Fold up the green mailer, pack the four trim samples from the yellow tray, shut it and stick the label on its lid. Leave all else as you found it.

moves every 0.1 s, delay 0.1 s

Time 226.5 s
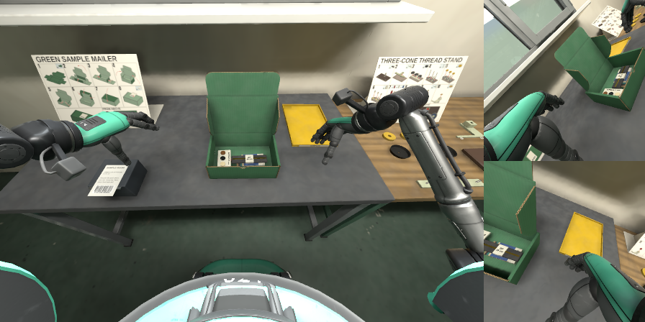C553 R563594332470593478512527596096t515488623i521606624m504606625r488607621l472605602e605578247 L435576324509593536453536420096t515512623i521395624m504394625r487393622l473399604e379558216 E500547

R495501522491511510500 L538491530513491495500
R495502522491511510500 L541491525513491495500
R495501523490513510500 L548491521513491494500
R494501524490513510500 L555491515514490494500
R494501524490513510500 L557490508515490495500
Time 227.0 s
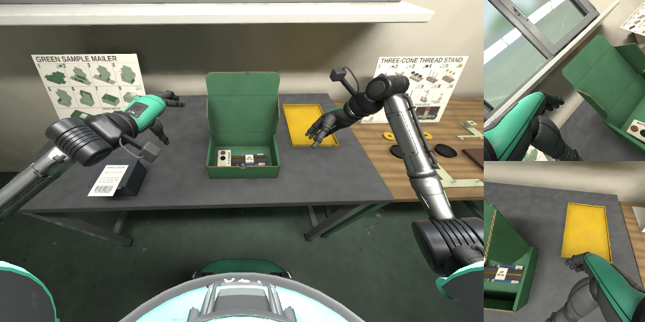C553 R560594343449581471525546585096t515488623i521606624m504606625r488607621l472605602e597579260 L455572339510582556469556423096t515512623i521395624m504394625r487393622l473399604e385569235 E500547

R494502523490513511500 L555490499515489495500
R494502523490513511500 L550489490515489494500
R494502523490513510500 L542489484515489494500e557532489
R494501523490513510500 L535489482515489494500e549523484
R494501523490513510500 L534490491513491495500
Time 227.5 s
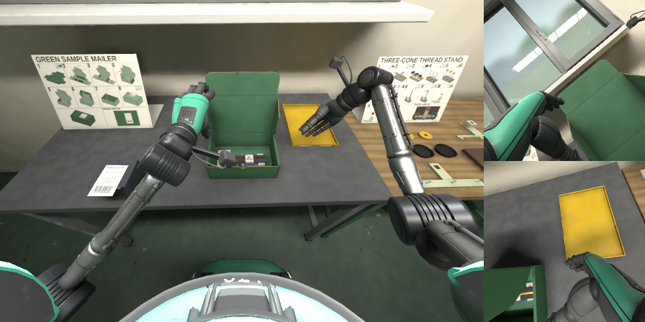C553 R556594355428564472531566569096t515488623i521606624m504606625r488607621l472605602e588576271 L480566338505565576489576436096t515512623i521395624m504394625r487393622l473399604e417595239 E500547

R494502523490513510500 L538490504510493497500e544510511
R494503524490513510500 L544489517506496499500e534499538
R494503524490514510500 L547489524e524489556
R493502523490514510500 L547489528e519480563
R493502522490513510500 L546490529e526479553
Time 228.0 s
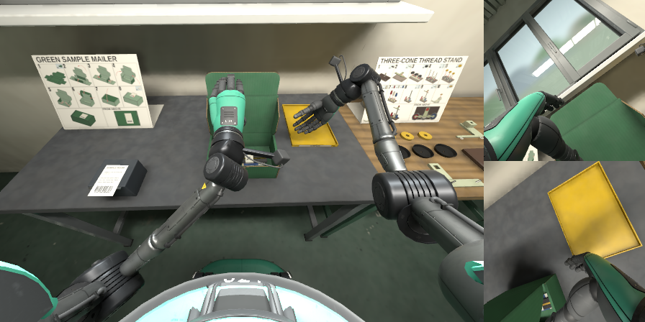C553 R552595367413544480530582548096t515488623i521606624m504606625r488607621l472605602e581569281 L500560341500553585500585447096t515512623i521395624m504394625r487393622l473399604e436598249 E500547

R488502522491512510500 L542492533e532481539
R482505521492510509500 L536495539e533482529
R468509517495507505500 L527499542e527483524
R455512512 L518502542e517482523
R446512505 L510504535e506481523
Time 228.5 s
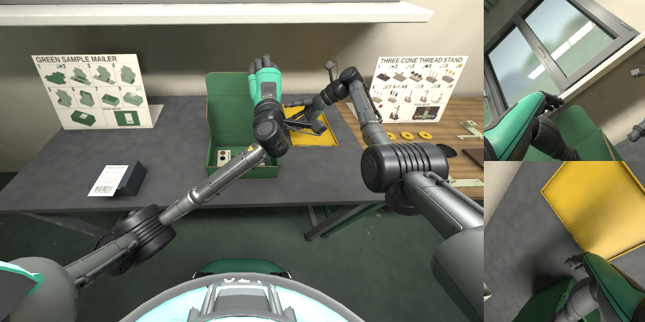C553 R541597378404527491524592530096t515488623i521606624m504606625r488607621l472605602e570560290 L522557361499553585500585447096t515512623i521395624m504394625r487393622l473399604e452586271 E500547

R444508498 L505503527e501483519
R459504493 L502502516e501490511
R480502491 L501501507
R497500491
R501500492500500501500
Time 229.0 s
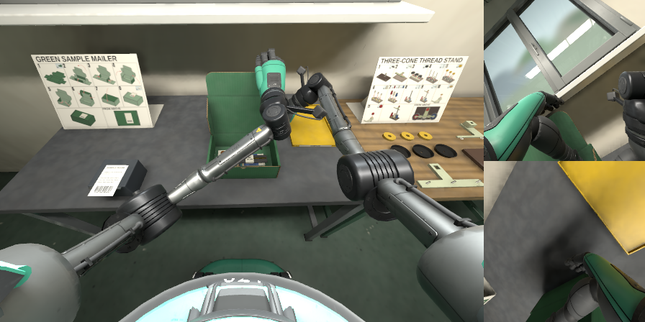C553 R523601377404528492525592530096t515488623i521606624m504606625r488607621l472605602e565566288 L524558371500553585500585447096t515512623i521395624m504394625r487393622l473399604e454582276 E500547

R501500494
hold
hold
hold
hold
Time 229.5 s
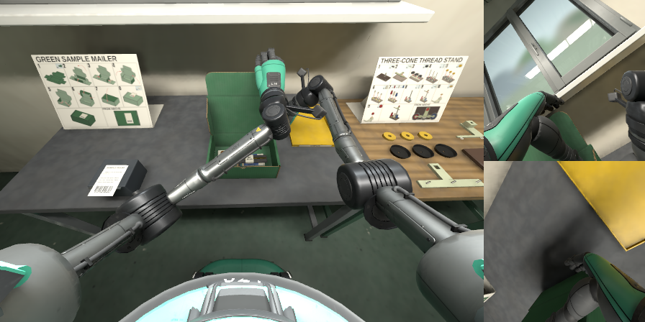C553 R523601375404527492524592530096t515488623i521606624m504606625r488607621l472605602e565569286 L524558371500553585500585447096t515512623i521395624m504394625r487393622l473399604e453582276 E500547

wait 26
L500504494501500500500
R500499499501500500500 L500508488
L500510485502500499500
R500499499502499500500 L500507485503500499500
R500500499 L500506484504500500500
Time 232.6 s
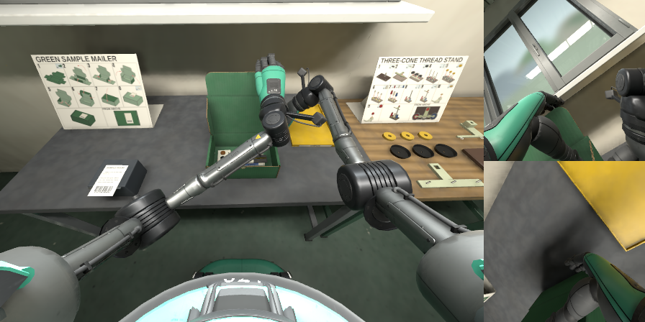C553 R523600375404527492524592531096t515488623i521606624m504606625r488607621l472605602e565570285 L524560367500552586500586448096t515512623i521395624m504394625r487393622l473399604e452584274 E500547

R500500498502499500500 L500505483504500500500
L500506483504500500500
R500499499502500500500 L500507483505500500500
R500499499 L500510484505500501500
R500500499501500500500 L500512485505499500500i499502501l499498499
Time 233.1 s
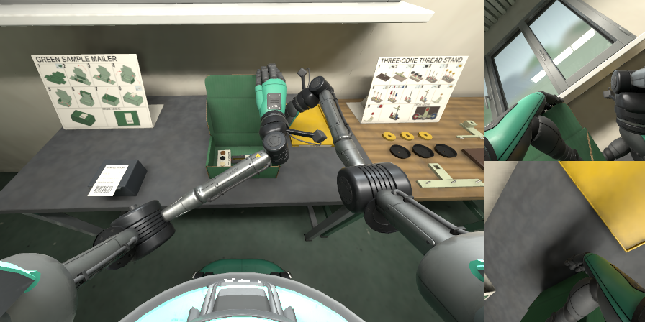C553 R523600375404528492523591534096t515488623i521606624m504606625r488607621l472605602e566571284 L524563359501545589500589455096t515512623i522392623m504394625r487393622l473399604e449588269 E500547

R500500499501499500500 L500514487505499500500i499504501l499498499e493504495
R500500499502499500500 L500518489505500500500i499506502l499497499
L499521492504500501500i499508503l499498499
R500501500501500501500 L499524494503500501500i499511504
R500501501501499501500 L499526496i499514506r500501500
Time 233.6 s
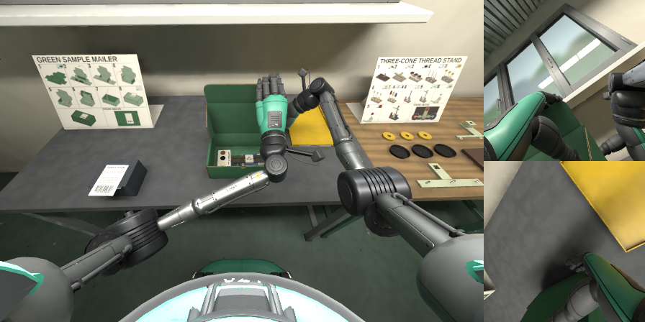C553 R523600374404528492523590536096t515488623i521606624m504606625r488607621l472605602e566573284 L525566352501535594501594465096t515512623i521385620m504394625r487392622l472394601e446590267 E500547

R500501501501499500500 L499528497499499501500i499517507
R500501501501499500500l500502499 L499527498499499500500i499518507l500502501
Rl500500501 L499521496500500500500i499516505
R500500499502500500500t498500500 L499519495
R500499498502500500500t497500500e506502497 L499518494498500501500i500507502
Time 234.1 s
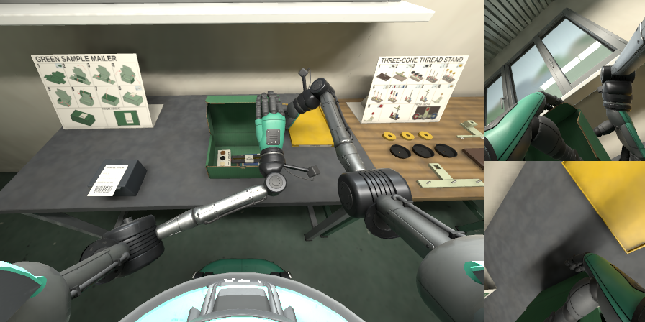C553 R523600373404528491522590538096t517488623i521606624m504606625r488607621l472606601e566573282 L524575348501532595501595468096t515512623i520398625m504394625r487393622l472396602e444592263 E500547

R500500497503499500500e508502496 L498514493494500502500i500504501l500501501
R500500497503498500500t497500500e508503496 L497510492490501504500i500503501
R500500497503498500500e505505495 L497508491488502505500i500502501l501500500
R500500497503499500500t496499499e504505495 L497510492487502505500i500501500l500499500
R500500498 L498511493487501503500i500501500
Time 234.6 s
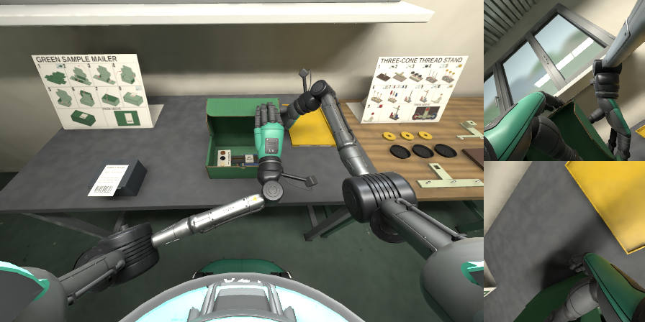C553 R523600372405528491522588542096t517488623i521606624m504606625r488607621l472603603e569575281 L524581343501541591496591459096t515512623i521399626m504394625r487393622l472396603e442594260 E500547

Rt495499499 L499511495488500501500i500501500
L499509497492500500500i501500500
Rt496500499 L499505500i500499500
Rl499502499 Li500499500
Rt496501499 Li500499500
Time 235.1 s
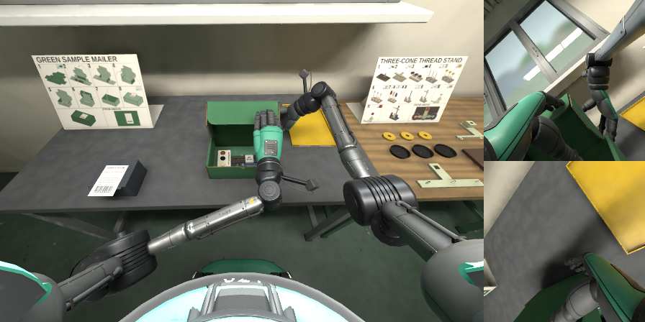C553 R523600372405528491522587544096t514487622i521606624m504606625r488607621l472603603e570576280 L523585340501553585493585447096t515512623i521397625m504393625r487393622l472395602e441595257 E500547

Rt496501500
Rt497501500
Rt498502500 Li500501500m500502500
hold
Lm500502501
Rt497502500 Lm500502501
Rt501502500 Li500499500
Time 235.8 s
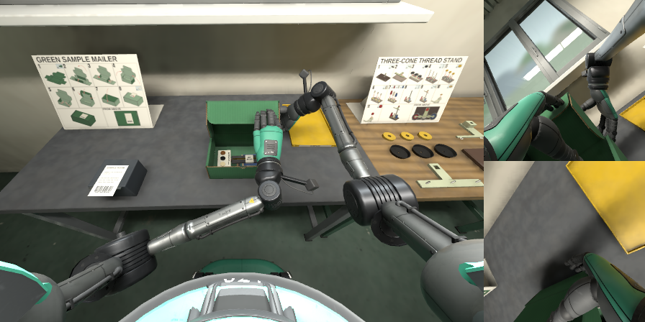C553 R523600372405528491522587544096t514489622i521606624m504606625r488607621l472605602e570576280 L523585340501553585493585447096t515512623i521396625m504393625r487393622l472395602e441595257 E500547

Rt499503500
Rt502502500
Rt502499501 Li499500500
Rt503497501 Lm500503500
Rt500496500
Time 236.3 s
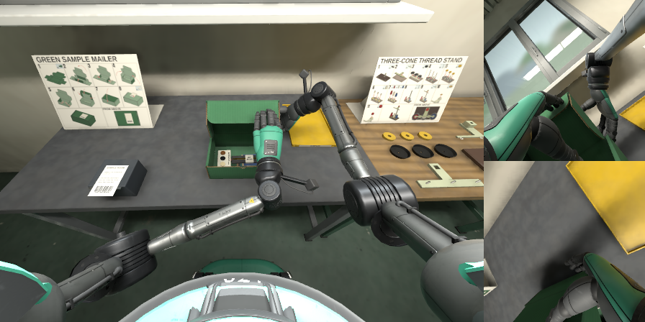C553 R523600372405528491522587544096t516490623i521606624m504606625r488607621l472605602e570576280 L523585340501553585493584447096t515512623i521393624m504392625r487393622l472395602e441595257 E500547

Lm500504501
R500500500502499501500t497499500 L500503499497499500500i500502500
R500500497505498501500t499499500 L500505493495499500500m500505501
R500500495507497501500 L500507487493500500500i500503501
R500500494508496501500 L500508484492500500500m500506501
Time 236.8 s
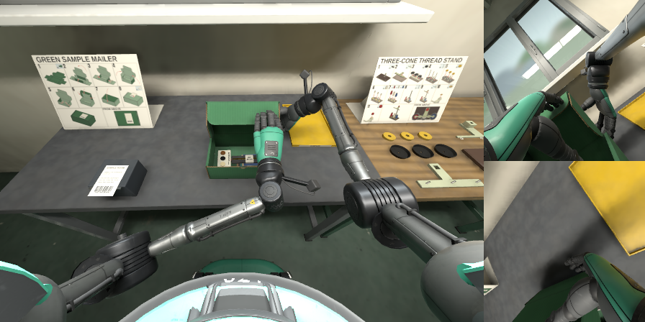C553 R523600371404528490520585549096t516488623i521606624m504606625r488607621l472605602e570578278 L523586337500557582494582443096t515512623i521394623m504391625r487393622l472395602e442596255 E500547

R500501494510496501500 L500511481490500500500i500503501m500507501e500504491
R501502492513495501500 L500514477487500500500i500502501
R502502490515494502500 L500518473485500501500m500508502
R502502489517493502500t496500500 L500520474484500501500i500499500m500508502
R502503489517493502500t495500499 L500523476484500500500
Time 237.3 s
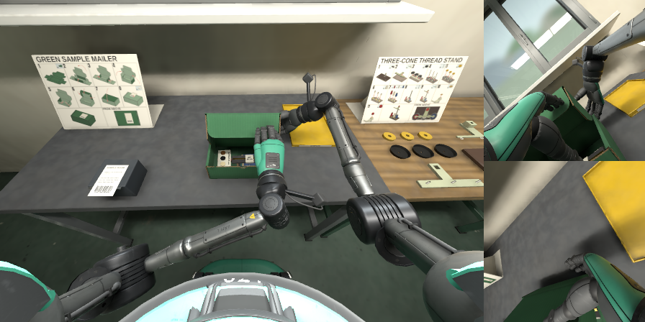C553 R523601367405528489514574566096t518488623i521606624m504606625r488607621l472605602e572582273 L523592326500570572493571430096t515512623i521395625m504394625r487393622l472395602e442598250 E500547

R502504489517492502500t494499499 L500524479483500500500i500499500
R503505489518492502500t494499499 L500525482483500500500m500501500
R504505489518493503500t494498499 L500525486484500500500m500499500e504502492
R503505489516494503500t493498499 L501524489486500500500m500496499
R503504493512496502500 L500519494489500500500m500495499r500499500
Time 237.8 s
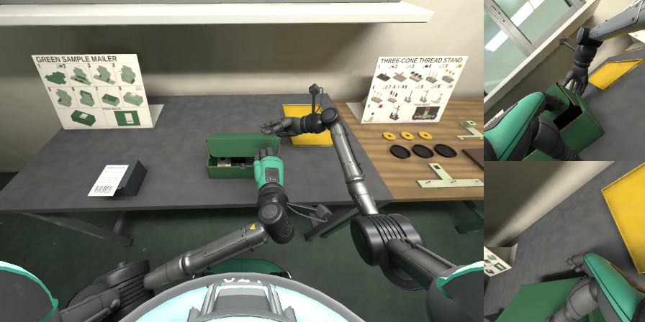C553 R524602362406529486503551586096t516488623i521606624m504606625r488607621l472605602e574588264 L523604316501586551493551414096t515512623i521396625m504398626r487394622l472395602e443600243 E500547

R501504495509497501500 L500513498492500500500r500498500
R501503497507497501500 L500510500494500500500
R501503497506498501500 L500508500495500500500m500497500r500497499
hold
Rt496499499 Lr500497499
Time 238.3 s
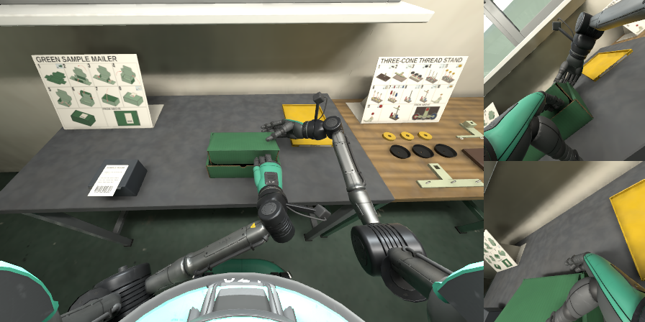C553 R525604360406530486498538592096t515488623i521606624m504606625r488607621l472605602e574591260 L523610314500591542493542409096t515512623i521396625m504395626r487394622l472395602e444601241 E500547

R500501500500499500500t496500499l500499501 Lm500497499
Lm500497499
Lm500497499r501497499
Rt494501499 Lm500497499
Rt493502499l500499501
hold
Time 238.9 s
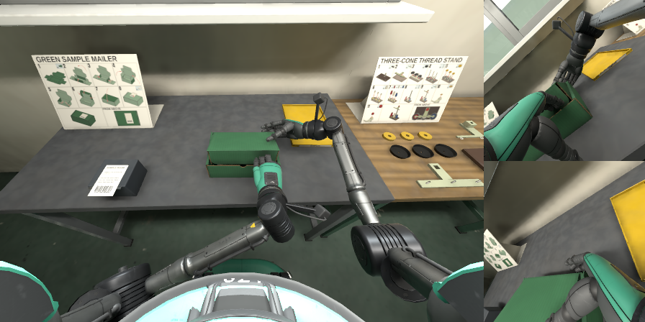C553 R525604360406530485498538592096t515488622i521606624m504606625r488607621l472605602e574591260 L523610314500591541493541409096t515512623i521396625m504394625r488393622l472395602e444601241 E500547

Rt496504500 Lr500498499
Rt495505501
R499501499t498504501 Lm499497499
Rl500499501
Rt499503500
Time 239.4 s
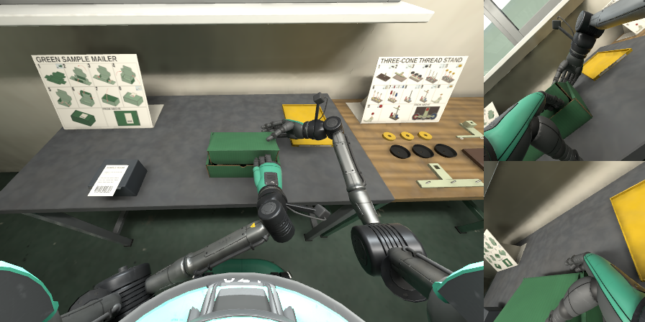C553 R525604360406530485498538592096t516489622i521606624m504606625r488607621l472605602e574591260 L523610314500591541493541409096t515512623i521396625m504394625r488393621l472395602e444601241 E500547

Rt496503500 Lm500497500
Rt497502500
Rt496502500 Lr500499500
Rt497502500l500498501
Rt496502500
Rt498502500
R500501500501500500500t496502500l500497502 L500500500
R500502500503499501500t498502500 L500498496
R500503500505499501500 L500495492r500499500
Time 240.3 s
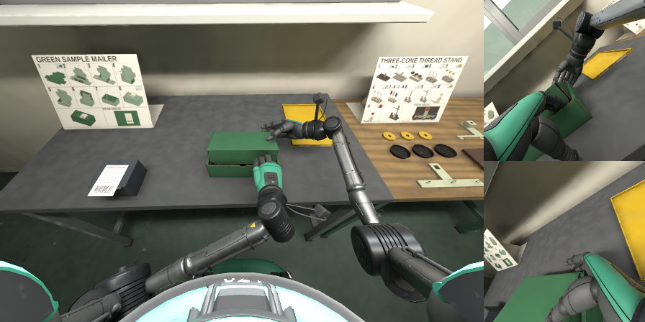C553 R525604360406530485497538592096t517491622i521606624m504606625r488607621l472604602e574591260 L523610314500591541493541409096t515512623i521396625m504394625r488393621l472395602e444601241 E500547

R501504498507498501500t495502500l500499501 L500490488502500500500
R501504497510497501500 L500486487505500500500m501497499
R502505496513496502500t496501500l499501499 L500481489510500500500m500501500r500501500
R502506497515495503500 L500482493511500501500m500502500
R503507499515495503500t496500500 L501489497508500501500
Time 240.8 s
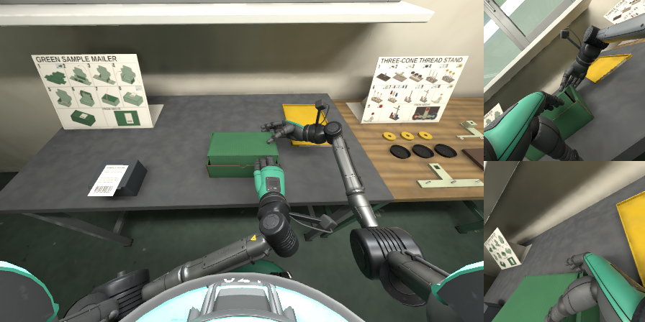C553 R526605359406531485493525597096t518492623i521606624m504606625r488607621l473602604e573592258 L523605308501588547494547412096t515512623i521396625m504391625r488392621l472395602e443601239 E500547

R503507500512496502500t494500499l499502499
R502507500l499504498 Lm500501500
R500507500
R500507500t496500500
R500506500501500500500
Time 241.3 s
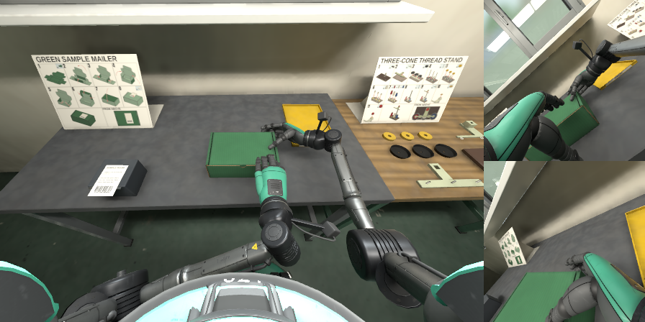C553 R527609358406531485487510599096t516492622i521606624m504606625r488607621l472604602e571593258 L523602308500585553493553416096t515512623i521396625m504393625r488393621l472395602e443601239 E500547

R500504500t498501500
Rt494501500
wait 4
L499500501
hold
hold
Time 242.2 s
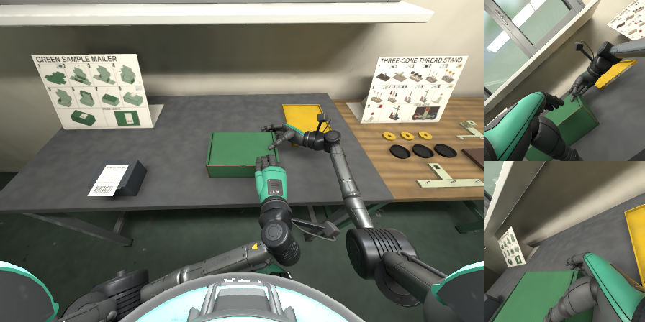C553 R527610359406531485487509599096t519491623i521606624m504606625r488607621l471604602e571592258 L523602308500585553493553416096t515512623i521396625m504393625r488393621l472395602e443601239 E500547

hold
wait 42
R499487503 L489496503497503501500t500495501i500505500m500507500r500506500l500504502e488499504
R502473506t495507502i500492501m500497500r500497500l501498501 L477493507494505502500t500489501i500511500m500512500r500512500l501508504e478497506
R517463503t498510502i500487502m500491500r500491500l501494503 L462489512491508502500t500488501i500510500m500513500r500512500l501508504e466495507
R532465495t501512501i500485501m500488500r500488500l501492504 L453486515489510503500t500487500i500507498m500513500r500512500l500505503e460491508
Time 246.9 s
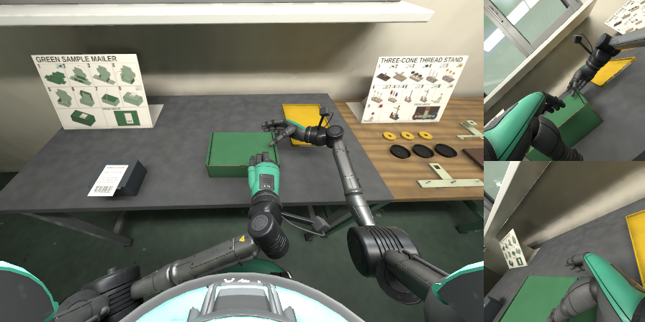C553 R527603360406531485487509599093t514494624i521601625m504604625r488605622l472603603e572592259 L517600310501587549488549413085t515504624i521405627m504402625r488402621l472401605e438600240 E500547

R540470488502499498500t501508500i500487500m500488500r500488500l500494503 L448483519487511504500t500488500i500507499m500513500r500512500l500506503e457488512
R537475485503497495500t501506499i500489500m500488500r500488500l500494503 L448482522487512505500t500487500i500512500m500512500r500512500l500510503e459483516
R527484483505494490500t500508500i500488500m500488500r500488500l500493503 L448483523486512505500t500487500i500514500m500512500r500512500l500510502e461481518
R518492480507492487500t500512500i500488500m500488500r500488500l500492503 L447484523487512504500t500489500i500513500m500512500r500512500l500510501
R512497478509491486500t500512500i500489500m500488500r500488500l500489501 L446486520488511504500t500491500i500505500m500505500r500505500l500511500
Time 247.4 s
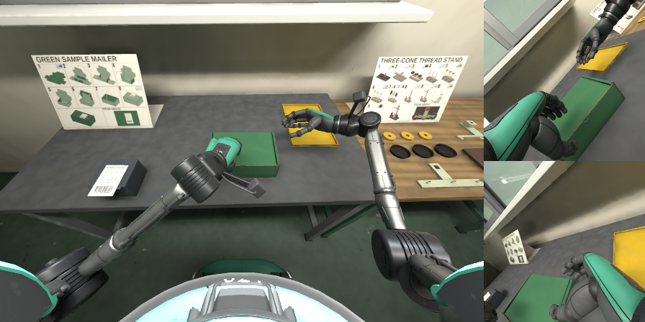C553 R544592353410541483483505598059t515509625i521580626m504585625r488585622l473592608e583590256 L492593319501596528467527409049t515485624i521421625m504422625r488420622l473414609e418594247 E500547

R511498478509491485500t500510500i500495500m500489500r500489500l500488500 L444488515491510503500t500498500i500504500m500504500r500505500l500511500
R511498478509491485500t500507500i500497500m500495500r500495500l500490499 L443491510495508502500t500498500i500503500m500502500r500503500l500505500
R511497477509491485500t500502500m500496500r500496500l500496500 L442495506499506501500i500501500m500501500l500503500
R511497477509491485500t500499500m500499500l500495500 L441499502501505501500t500488498i500505499m500503499
R511497477508491485500t500504499i500496500m500497500 L441499498502504501500t500499500i501500500m500500501
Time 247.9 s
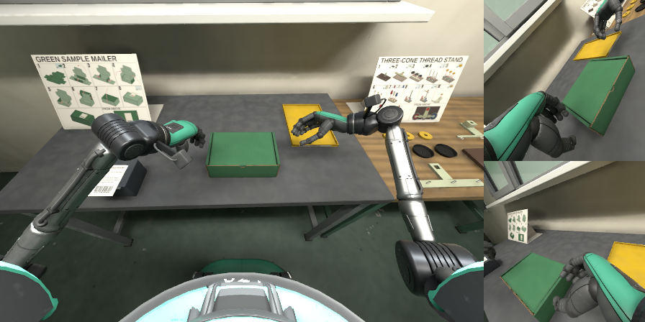C553 R550591342427565479469496595037t515521625i521572625m504573625r488573622l473578609e591588250 L464588325501598519453517413037t515479624i521427625m504428625r488428622l473425609e398582244 E500547

R511498477508491485500t500502500i500499500m500499500l500498500 L442499493502504501500t500491498i500505499m500503499e470472453
R511499477508491485500t500505500i500498500m500499500l500499500 L443499488503504501500t500504501i500499501m500500501e480477449
R511499477509492485500t500499500i500502500 L444499482503504501500e493487447
R511499477509492486500t500499500 L446499477502504502500e504498448
R511498477509491486500 L447500473503504501500e516507448
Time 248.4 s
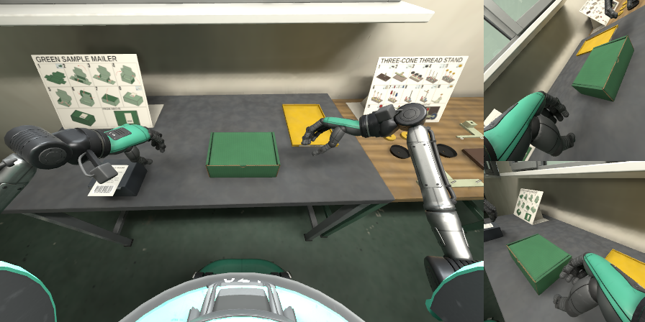C553 R557591330450585481455493589033t515523624i521570625m504571625r488572622l473574609e599585243 L435588320501597524446521418032t515476624i521429626m504429626r488428622l473426609e385570220 E500547

R510499477508491485500 L449503469504503499500e526512448
R510498477508491485500 L451507465506499495500
R510498477508491485500 L452510461508495492500
R511499476508491485500 L454513458510493490500
R510500476508492485500 L456513457511493489500
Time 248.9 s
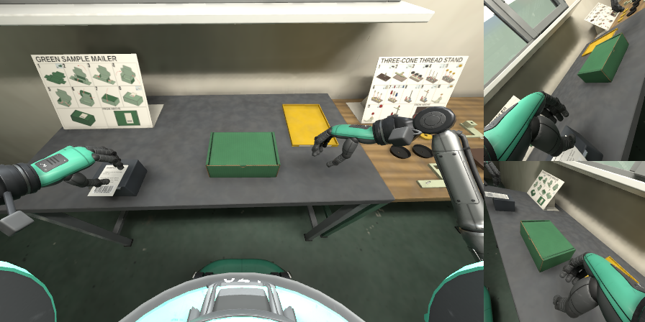C553 R563591319476597489440494580034t515522624i521572625m504571625r488572622l473574609e606582234 L410590304508593535449534421034t515477625i521429626m504429626r488428622l473426609e399575193 E500547

R510500479508493486500 L457514458511493488500
R508500482507493488500 L458514459510493488500
R506500486505494491500 L461514462510494489500
R504500490503496494500 L466512466509495490500
R503500495 L474510474507496492500
